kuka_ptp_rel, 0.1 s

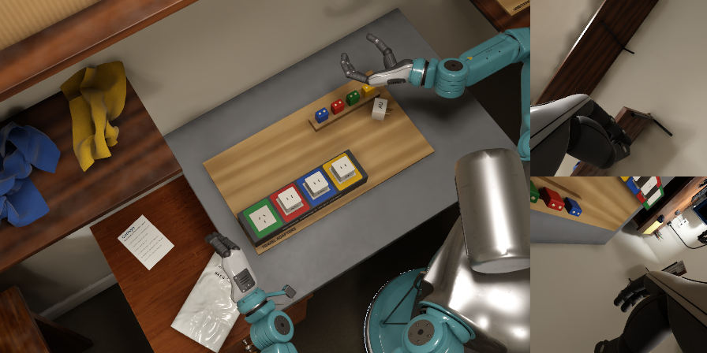R joints 88 72 -63 140 27 -56 -38, 548 -254 1161, 94 -33 7, 34 89 -32, 58, tips 15 11 124, 21 83 126, 4 83 125. L joints 59 87 -51 126 134 24 -57, 565 302 1143, 89 -25 -37, -32 23 -92, 0, tips 13 -41 123, 22 -50 125, 4 -50 125. Torso joints 244. Base. Camera 214 528 2421, 25 -29 -92, -83 -56 -4

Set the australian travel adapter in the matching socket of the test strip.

R: PTP_REL {A1 1.10, A2 -0.40, A3 0.20, A4 -0.94, A5 5.05, A6 -2.23, A7 -0.56}
R: GRIP(57.9)
